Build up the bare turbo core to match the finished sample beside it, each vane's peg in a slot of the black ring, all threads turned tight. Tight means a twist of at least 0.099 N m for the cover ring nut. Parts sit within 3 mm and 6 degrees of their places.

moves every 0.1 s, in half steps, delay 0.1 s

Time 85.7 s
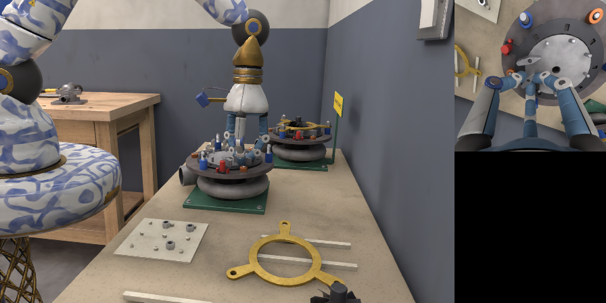C516 R509553424497600492528509596008t500485647i509506646m492505645e444443428

Rt500509496i498495498m501496499
Rt500503499i500498500m500498500
Rt500499500i501500500m499500500
Rt500499500i501501500m499500500
Rt500498500i502501500m498501500
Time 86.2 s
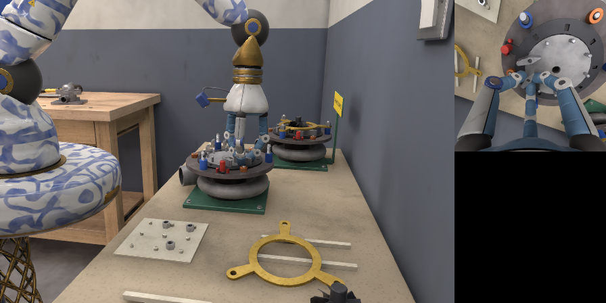C516 R509553424497600492528509596010t500483647i509506646m491506645e444443428

Rt500498499i503501500m497501500
Rt500495499i507504500m493503500
Rt500496499i509505501m491504501
Rt500498500i510505502m491504502
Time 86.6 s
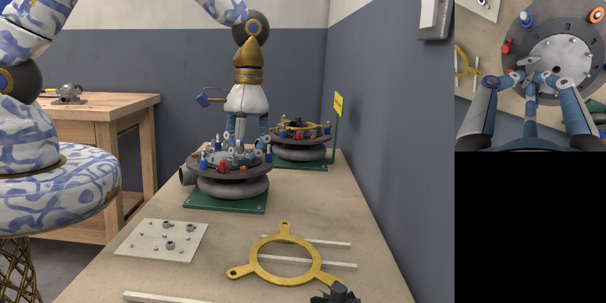C516 R509553424497600492528509596018t500480647i513508645m488508645e444444428

Ri508504502m492504502
R500498500i507503502m493503502
R499480502m494503502
R499458508500502500500m497501502
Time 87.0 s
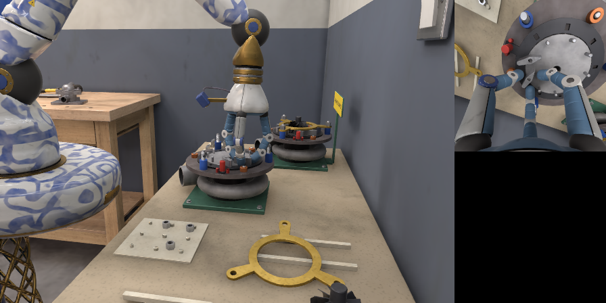C516 R509552424497600492528509596030t500479647i521512646m480511646e443443427

R497446526500514500500i498499500m502499500
R497452550499526497500i496498500m504498500
R493474583499544497500m504499499
R491496607499560496500
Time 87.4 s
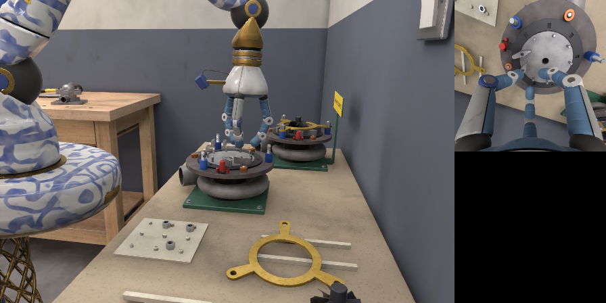C516 R508542434497600492545508589028t500479647i520511647m481511647e439441431

R489520624501572496500
R490534628501576496500
R490544628501578496500e510530572
R489548624504578495500e507532575
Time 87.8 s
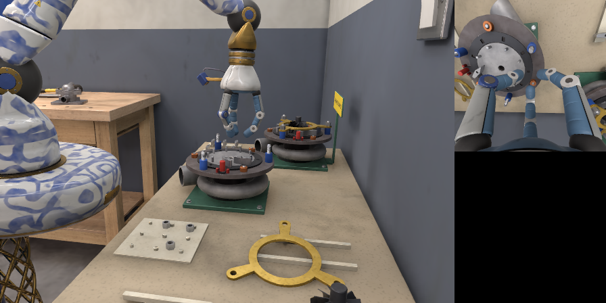C516 R506547457496600494580507560027t500479647i519511647m482511647e441445444

R488554621505578493500
R489558617505576493500
R491558607505568493500
R492552593504556495500
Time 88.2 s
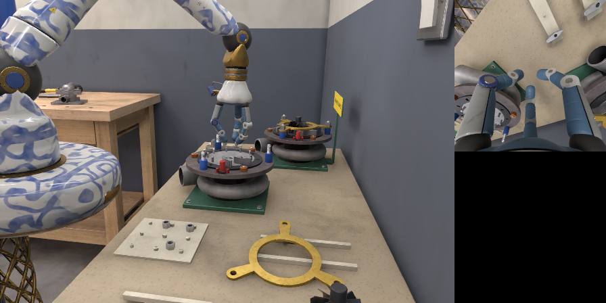C516 R504560485498600498600502504027t500479647i519511647m482511647e442454459

R494544570503536497500
R496534547503516497500
R498518523
R500506506
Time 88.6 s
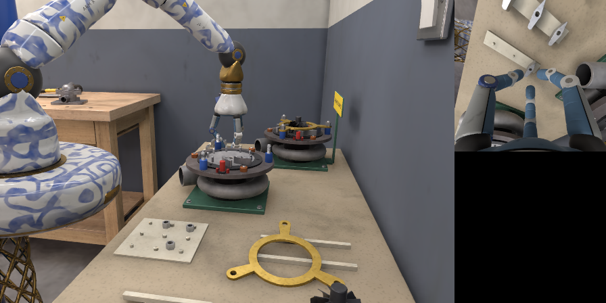C516 R503567495500600499599500488027t500479647i519511647m482511647e442459466

hold
hold
R501510498
R501522498
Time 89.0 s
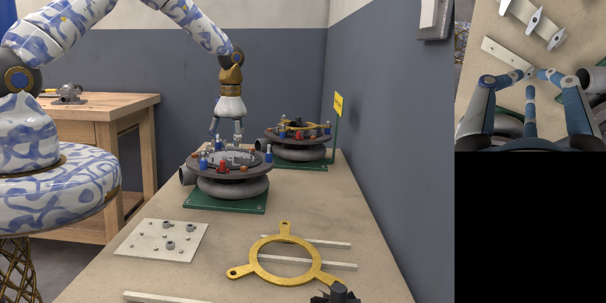C516 R503568496500600500599500488027t500479647i519511647m482511647e442460466

R501528498500498500500
R501524498
hold
R500504500
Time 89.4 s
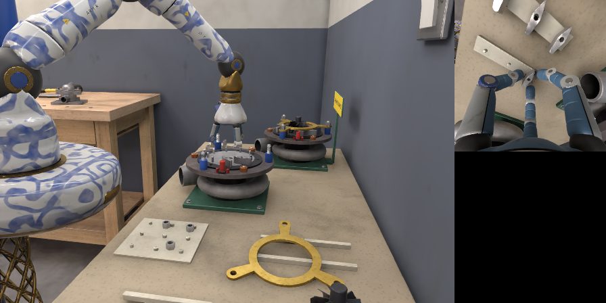C516 R503573496500600500599500489027t500479647i519511647m482511647e444462467

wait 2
Rt500503500i497498500m502498500
Rt500505500i495497500m504497500
Rt500505500i495497500m504497500
Rt500505500i499500499m504497500
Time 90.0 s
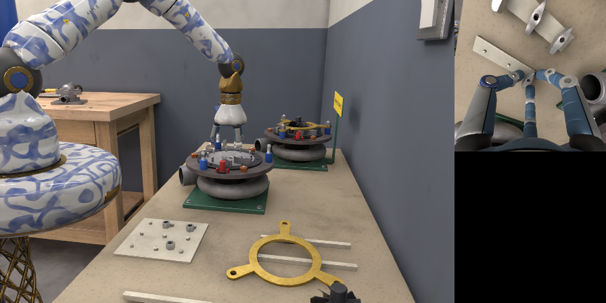C516 R503573496500600500599500489021t500482647i517509648m484509647e444462467

Rt500505500m504497500
Rt500501500m505498500
Rm503499500
Rt500505498i495497498m504497498
Rt500509496i491495496m506495495
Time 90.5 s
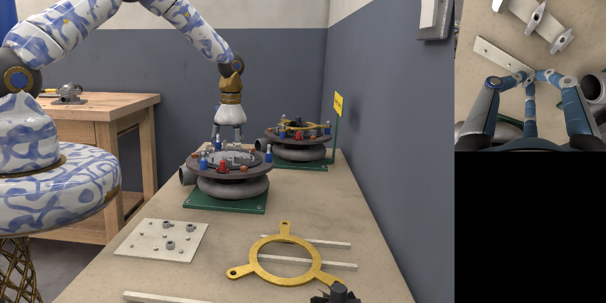C516 R503573495500600500599500489015t500485647i516509646m489507647e444462467

Rt500506497i495497498m503497497
R501498498
R501490498t500506497i499498499m503496498
R501480498500498500500t500508497i498497499m504495498
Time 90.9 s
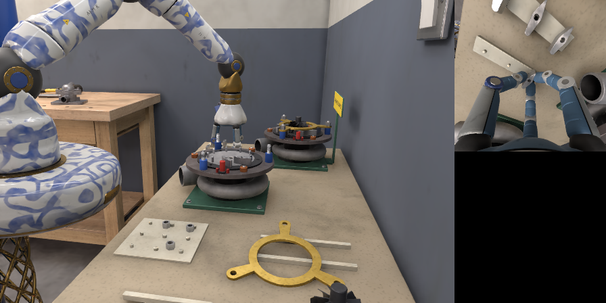C516 R503573495500600500599500489011t500486647i512508645m490507646e444462466

R502462488500492500500
R505444474500480500500t500507497i498496499
R507436451498450499500m503494497
R510440431496422501500
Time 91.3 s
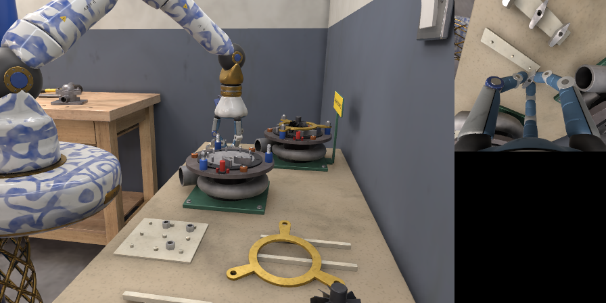C516 R504562490501600500600499506011t500486647i512508645m490507646e442455460

R513450417496408501500t500508496i497495497m504493496
R512456413496404501500t500509496i496495497m505492496
R514462409495404502500t500510495i495494497e498470442
R514468407494404504500e499476444
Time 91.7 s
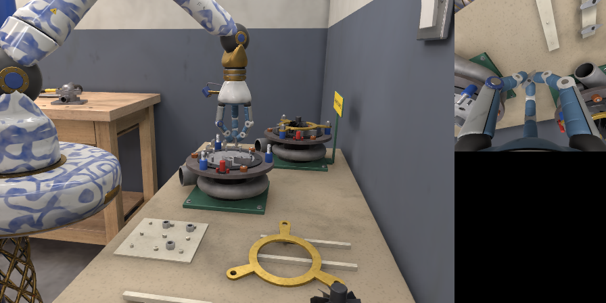C516 R507553472502600497574501567010t500486647i511507645m490506645e442447447

R515474405494404504500m505492496e499480444
R515476405495404502500i496494497
R513478405494402504500
R514482403494402504500
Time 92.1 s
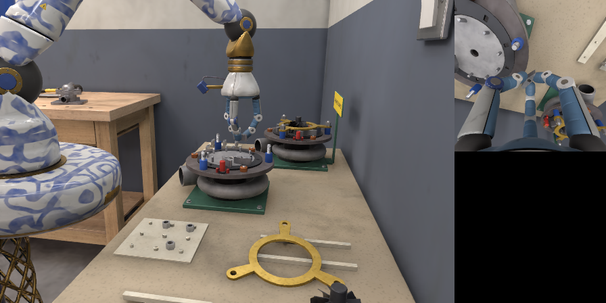C516 R510548452502600495515505599010t500486647i511507645m490506645e441443435

R514488403494408506500
R514494409494418504500
R511504429495444502500
R508510450497472501500i497494497m504491496
